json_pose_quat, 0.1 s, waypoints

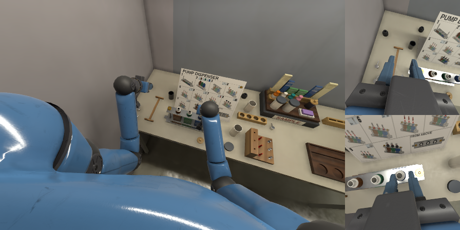R 555 -30 995, 50 0 -86, 1 -100 0, 28. L 543 313 1122, 71 2 -71, 3 -100 0, 38. Base. Head 18 58. Camera 96 21 1653, 50 16 -85, 31 -95 0
{"right": {"position": [0.555, -0.030, 0.995], "rotation": [0.001, -0.966, -0.004, -0.260], "gripper": 0.028}, "left": {"position": [0.543, 0.313, 1.122], "rotation": [0.005, -0.923, -0.017, -0.384], "gripper": 0.038}, "base": [0.000, 0.000, 0.000], "head": [0.310, 1.017]}

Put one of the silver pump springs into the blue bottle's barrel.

{"right": {"position": [0.551, -0.106, 0.982], "rotation": [0.003, -0.966, -0.003, -0.260]}, "left": {"rotation": [0.006, -0.923, -0.012, -0.384]}, "base": [-0.001, 0.000, 0.000], "head": [0.308, 1.017]}
